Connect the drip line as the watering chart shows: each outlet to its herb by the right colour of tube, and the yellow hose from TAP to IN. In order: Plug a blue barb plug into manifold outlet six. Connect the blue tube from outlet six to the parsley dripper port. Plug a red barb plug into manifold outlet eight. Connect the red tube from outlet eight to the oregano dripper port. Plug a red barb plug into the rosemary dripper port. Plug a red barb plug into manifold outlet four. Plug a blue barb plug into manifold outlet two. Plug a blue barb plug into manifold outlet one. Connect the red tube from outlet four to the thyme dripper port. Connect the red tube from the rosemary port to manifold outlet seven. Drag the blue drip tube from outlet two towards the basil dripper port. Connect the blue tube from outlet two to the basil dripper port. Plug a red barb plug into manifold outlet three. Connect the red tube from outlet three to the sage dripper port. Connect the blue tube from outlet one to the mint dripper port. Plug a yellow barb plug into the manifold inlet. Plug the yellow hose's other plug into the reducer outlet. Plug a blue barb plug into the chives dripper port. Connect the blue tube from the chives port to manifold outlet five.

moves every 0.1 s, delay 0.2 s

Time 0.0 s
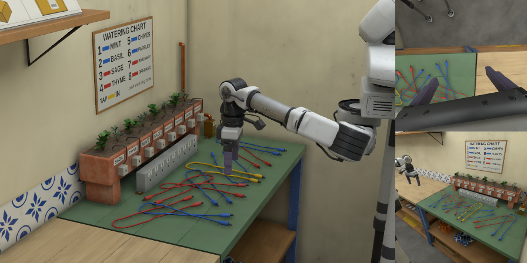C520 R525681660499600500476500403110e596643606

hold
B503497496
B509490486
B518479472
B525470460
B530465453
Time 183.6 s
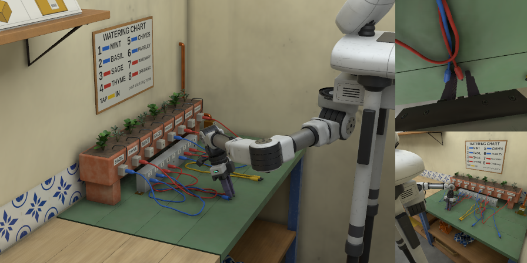C520 R531742741532594488535500594021e550675667

hold
hold
hold
hold
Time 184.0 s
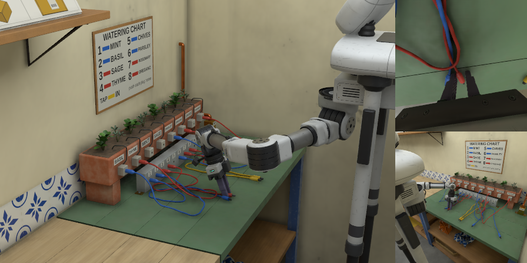C520 R528742741532594489534500594021e550676668

hold
hold
R501500500
R502500499500500500479
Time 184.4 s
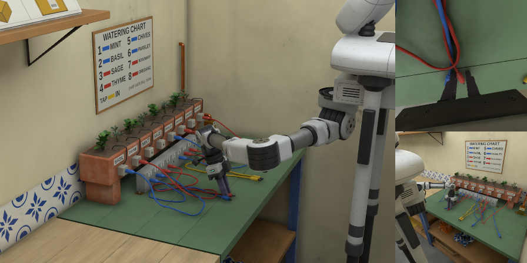C520 R528742741532594489534500594021e550676668

R502500499
hold
hold
hold
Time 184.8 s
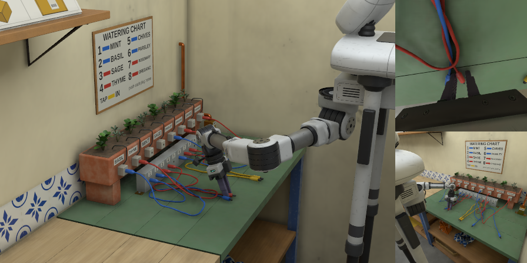C520 R529742741532594489534500594014e550676668

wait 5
R500501501
hold
hold
hold
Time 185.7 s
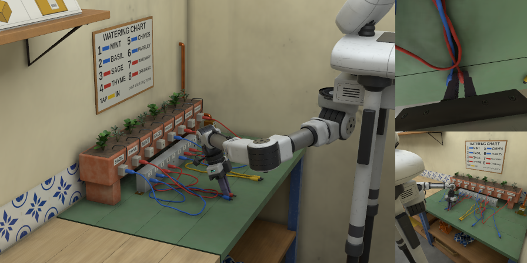C520 R529742741532594489534500594013e550676668

hold
Re502514500
Re504523499
R500498501e504520499
R500488501e499497501
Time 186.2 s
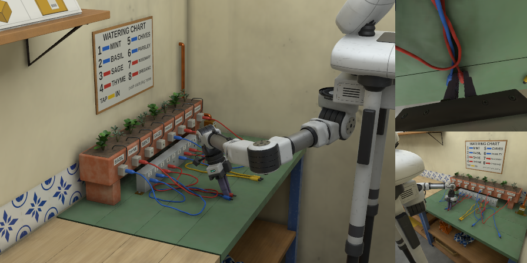C520 R529742741532594489534500594013e551680668

R499474501500497500500e497471499
R497456502500486500500e500458495
R496445503500473499500e504464492
R495443504500465494500
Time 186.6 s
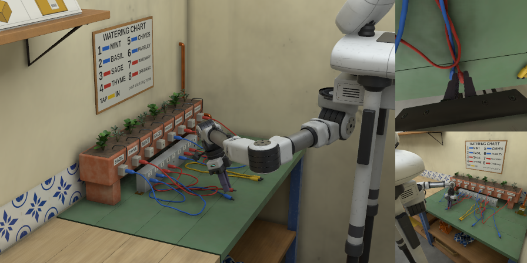C520 R529735742532594489531500595013e550677667

R495448504500463488500
R495456505503465481500
R495462505506467476500
R494467507510469475500
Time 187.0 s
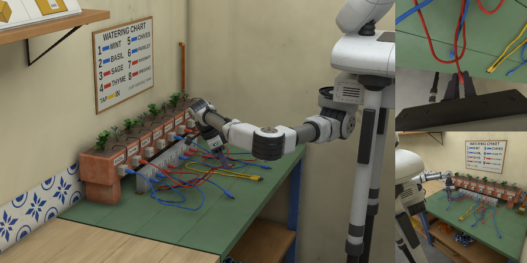C520 R527711744546588511477499597013e553666664

R491469509512468477500e511509489
R487470513512465484500e519508483
R482470516509462491500e522504481
R478474520505460497500e523496481
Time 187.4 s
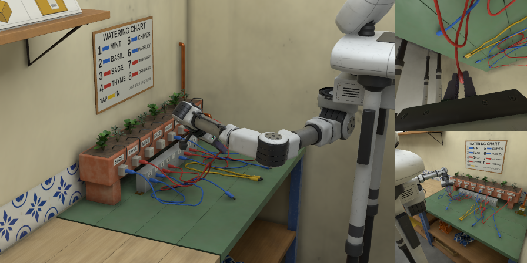C520 R524699747559568543441500581013e555669662

R475480523501459499500e524488482
R472485525500459500500e522480485
R470491525498459501500
R469496526494459501500
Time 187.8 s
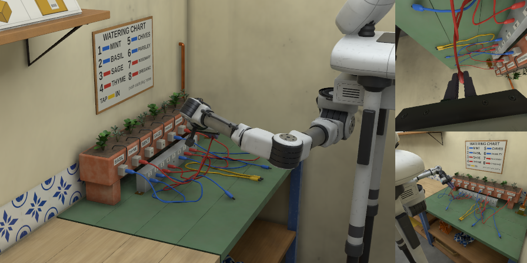C520 R514688757523562575404501529013e566665653

R469500525489460501500
R470502525484462499500e490425528
R471504525480464495500e476434543
R471508525479465491500e463454554
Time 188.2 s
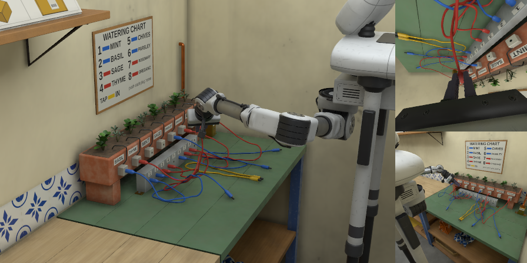C520 R501687767483572567404502474013e567642657

R470513525480465489500e454480558
R472522524482464488500e449505558
R475533521485465489500e449527554
R478544517491469493500e460533543
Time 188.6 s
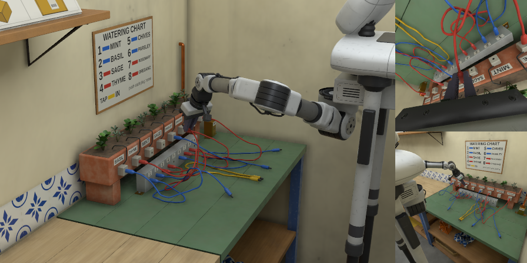C520 R490693778471590533428502430013e550633679

R480548513496475497500e473526533
R482538510498486500500
R484523508
R490510504
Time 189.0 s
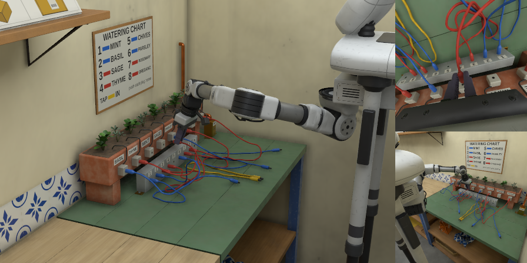C520 R482710784470594515457501410013e538644694

hold
hold
R500500500
hold
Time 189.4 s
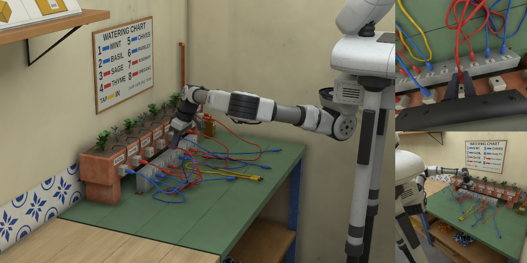C520 R479712785469594515457500410013e536646696

hold
hold
hold
hold
R498499506501499501500
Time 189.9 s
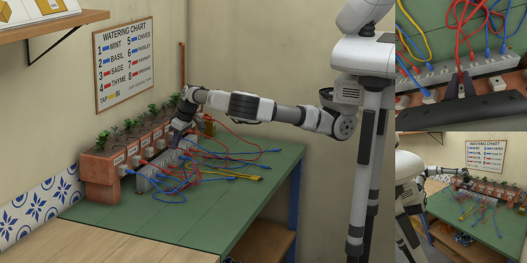C520 R479712785469594515457500410013e536646696

R496499512501499502500
R495499511
R495500505
R494500502
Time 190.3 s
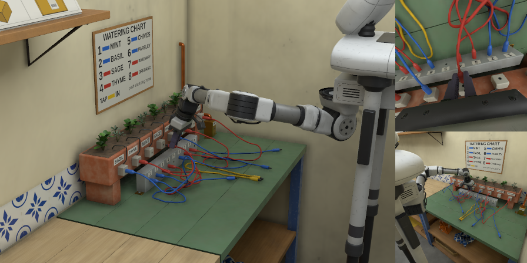C520 R478712789468593515458500409013e535646699

R493500503
R492499504
R491499504
R489499505
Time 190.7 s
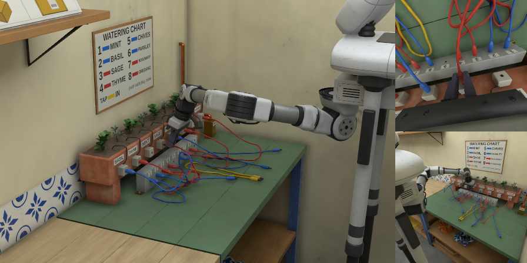C520 R476712790468594515458500409013e534647701

R489499505e498499507
hold
hold
hold
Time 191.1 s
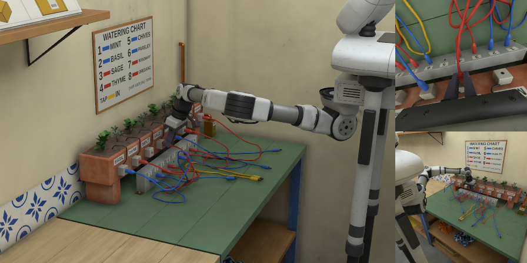C520 R474712791469594514458500409013e534647703

R498499501
R501499500
R502499499
hold
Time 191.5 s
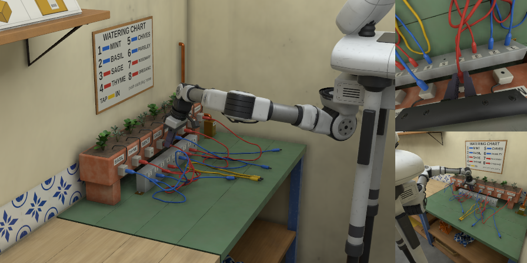C520 R474712791468594515458500409013e534647702

hold
R501499500500499500510
R500499500500499500508
R500499500500500500500
hold
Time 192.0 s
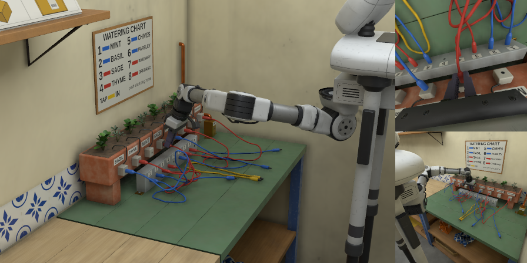C520 R474712791467593515458500409014e534647702

hold
hold
hold
R506490498
R513481496500502500500
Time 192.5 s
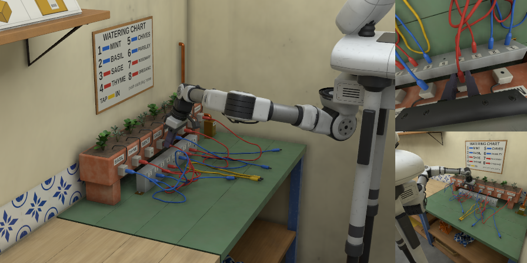C520 R474712791467593515458500409021e534647702

R525481492500513500500e511489478
R534489490500526499500e514496468
R537499490500536499500e513508465
R535506492500540499500e510518469
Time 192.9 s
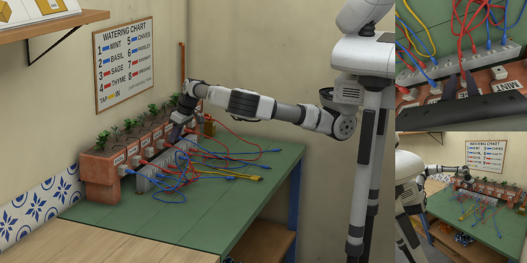C520 R483706788470593521443500418021e538644694

R532510494500542499500e508522474
R529511494500542499500e505525481
R527511495500542499500e503525486
R526511496500542499500e501524491
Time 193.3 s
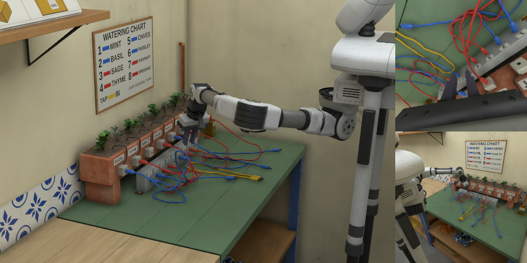C520 R496709784486593533407499463021e541652682

R525511495500541499500e499523496
R524511495500541499500e498521499
R523511495500542499500e496517504
R524511496500542500500e494516508
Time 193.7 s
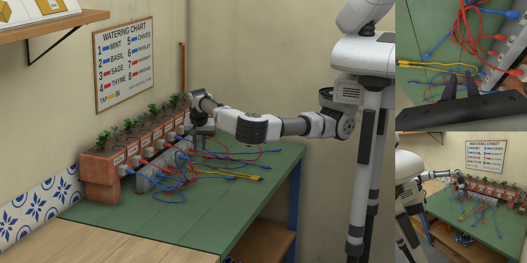C520 R507713782507594534402500521021e541661680

R524511496500542500500e494513509
R524512495500542500500e494513509
R524513494500541499500e493511511
R525512494500541500500e493507513
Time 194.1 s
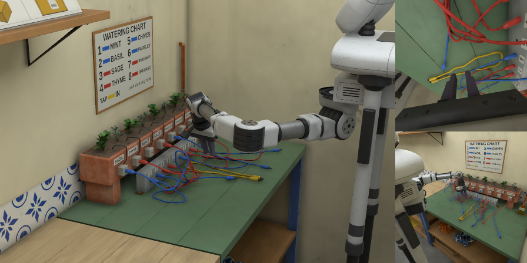C520 R516718780525594524431500572021e539667683

R527515494500541500500
R528516494500541500500e494507512
R528518493500539500500e495507511
R528518494500534500500e496506509
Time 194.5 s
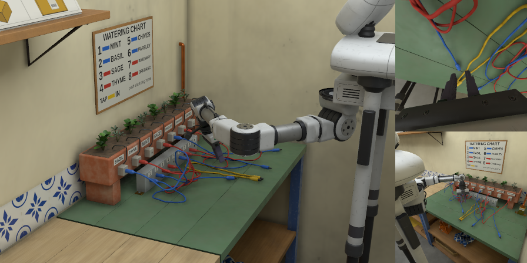C520 R527724777534594506483500598021e537671688

R524518495500524500500
R518516496500513500500
R510509497500505500500
R504503499
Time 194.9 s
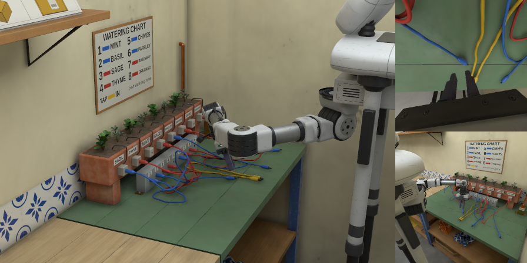C520 R537732774533594494519500598021e536674690

hold
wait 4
R498502501500496502500
R496503503500491503500
R495504504500487505500
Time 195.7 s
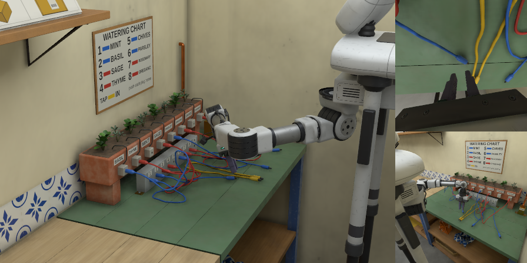C520 R538732774533594494520500598021e536675689

R495504504500486505500
R496504503500486506500
R497504503500486506500e503496493
R497504503499485506500e502495495
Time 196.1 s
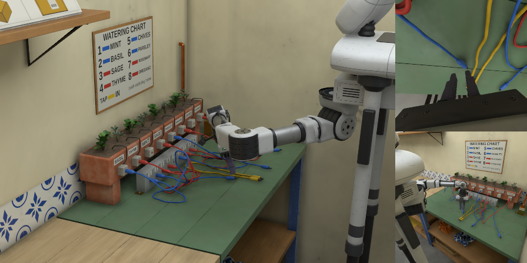C520 R536734776527596499502500600021e537675687

R496504502499485505500e501494498
R496504502499486505500e501497498
R497505502499486506500
R498507501498487505500
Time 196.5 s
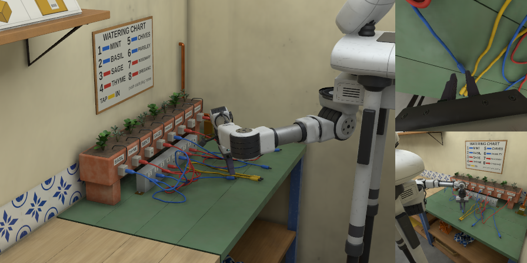C520 R535736777520598503481500598021e538673686

R499510501498489504500
R500512500499494503500
R500512500
R500507500
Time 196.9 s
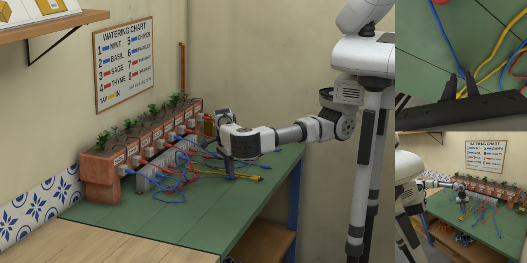C520 R534738777513599504465501594021e538673686

R500503500
hold
R500500500500500500479
hold
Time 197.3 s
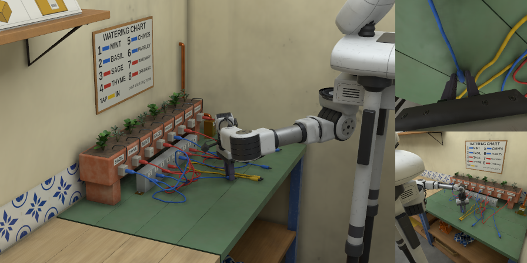C520 R534742777512599504464500593021e538675686

hold
hold
hold
hold
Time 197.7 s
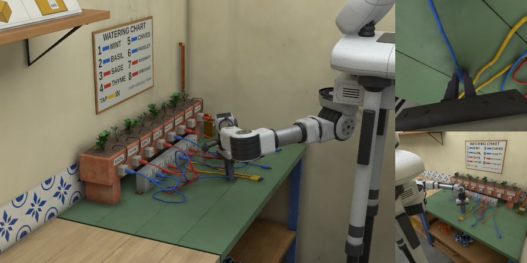C520 R534742777512599504464500593012e538675686

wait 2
R499489500
R498475500500498500500
R496458499500489499500e501477495
R494446498501478498500
R493440498502469498500
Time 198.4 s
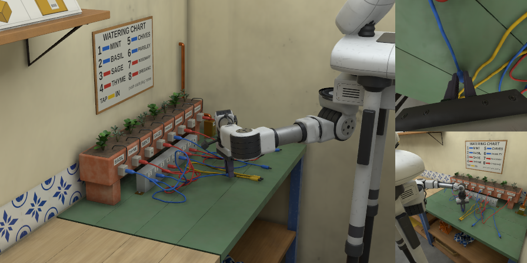C520 R533735777511599505461500592012e538670685

R491440498502463497500e509470488
R486444497502460497500e510468489
R480450495503460498500e511473489
R473460492503460499500e512478488
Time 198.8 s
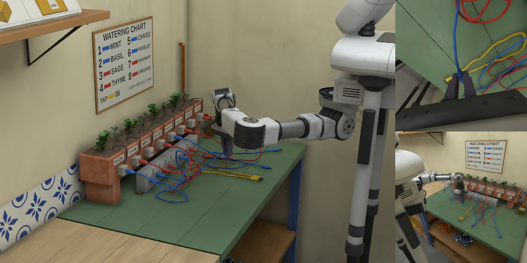C520 R530711777511599513425500566012e541658680

R466468490503460499500e512480488
R460478488504460500500e510484492
R456485487504460501500e509487492
R454493486503460501500e507489495
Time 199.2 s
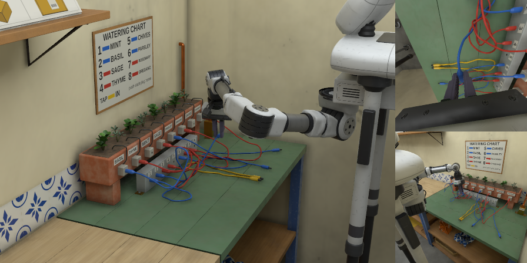C520 R518695773504598522401501514012e546650676

R453497485503460502500e505489498
R451502484503460503500e503491500
R450506484503460503500e500491504
R448516484502460503500
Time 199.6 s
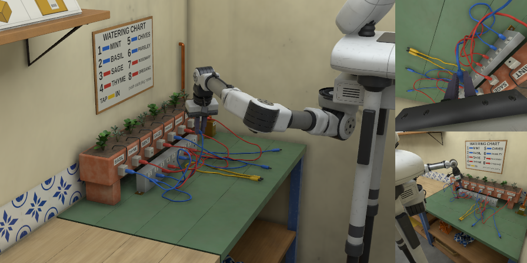C520 R499692768489596525409500458012e548645675

R450527485502462504500
R459538490501469504500
R471544497501478503500e488513512
R479536503500489502500
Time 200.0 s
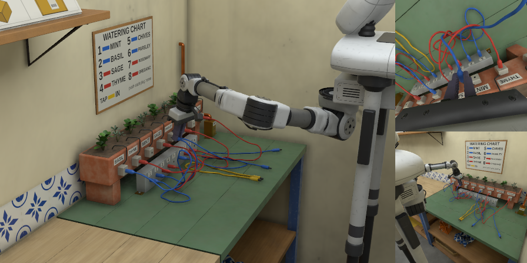C520 R478700762473595518445500417012e545647678

R483522505
R490510504
hold
hold
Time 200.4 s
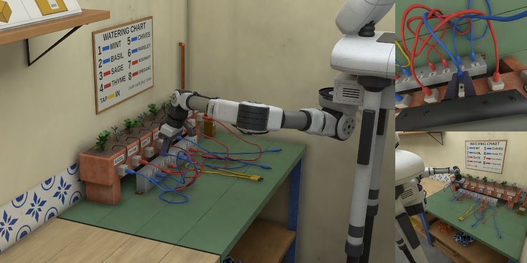C520 R469712763469594514457500409012e541651683

R500500500500500500500
R500500500
hold
hold
hold
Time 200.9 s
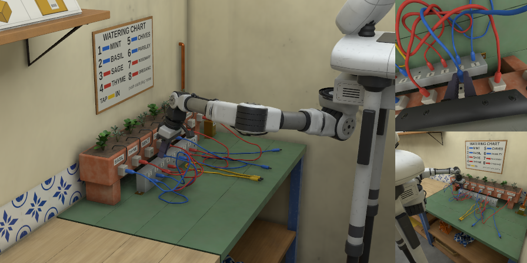C520 R469713764469594514457500409012e541651683

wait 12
R499500502
R496500508500499501500
R492500513501499502500
R492500512
R493499506
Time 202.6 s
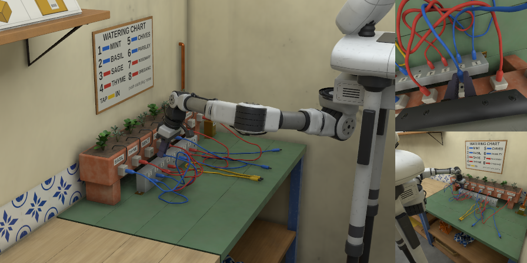C520 R467713767468594514458500409012e540652685

R494499503500500501500
R493500502
R492501503
R490500505
